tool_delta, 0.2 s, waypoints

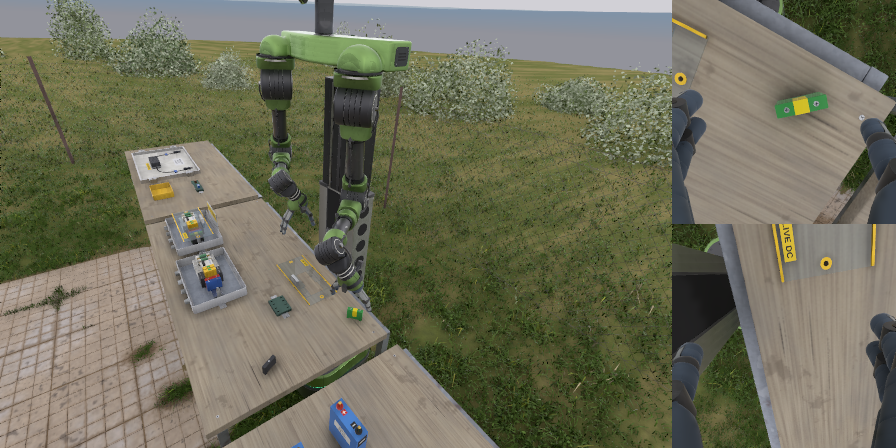R -134 783 1203, 2 100 -9, -86 -3 -51, 126, tips 0 -75 146, 12 74 147, -12 74 147. L 89 822 812, 10 96 26, 83 6 -55, 124, tips 0 71 146, 12 -70 147, -12 -70 147. Base. Camera 1800, 2 54 84, 100 -4 0

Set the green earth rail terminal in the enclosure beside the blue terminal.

R500500500t500500500i500500500m500500500 L511518512504502484499t500500500i500500500m500500500 B500500500
